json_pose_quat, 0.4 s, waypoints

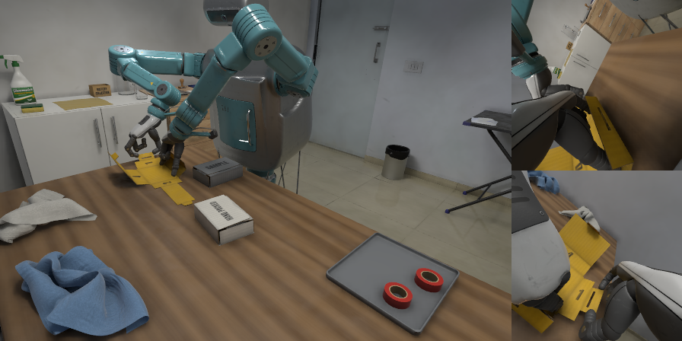R 473 -101 24, 0 5 -100, 98 -19 -1, 28, tips 17 18 107, 16 77 108, 7 45 63. L 459 2 15, 29 -6 -95, 20 98 0, 60, tips 15 4 124, 16 -98 126, 6 -43 74. Base. Camera 948 803 408, -69 -60 -40, -67 74 3
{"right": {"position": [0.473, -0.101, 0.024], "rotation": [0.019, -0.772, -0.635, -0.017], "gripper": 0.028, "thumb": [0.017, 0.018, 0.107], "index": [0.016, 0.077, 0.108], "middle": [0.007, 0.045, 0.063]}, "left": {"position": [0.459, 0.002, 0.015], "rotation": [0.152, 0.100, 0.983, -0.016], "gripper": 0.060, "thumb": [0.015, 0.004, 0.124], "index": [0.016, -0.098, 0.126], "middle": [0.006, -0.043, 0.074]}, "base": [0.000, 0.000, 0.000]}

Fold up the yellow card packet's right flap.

{"right": {"position": [0.477, -0.089, 0.037], "rotation": [-0.035, -0.772, -0.633, 0.048], "gripper": 0.012, "thumb": [0.016, 0.026, 0.105], "index": [0.017, 0.067, 0.105]}, "left": {"position": [0.459, 0.003, 0.008], "rotation": [0.148, 0.099, 0.984, -0.020], "gripper": 0.058, "thumb": [0.016, 0.002, 0.124], "index": [0.016, -0.097, 0.126], "middle": [0.006, -0.043, 0.073]}}
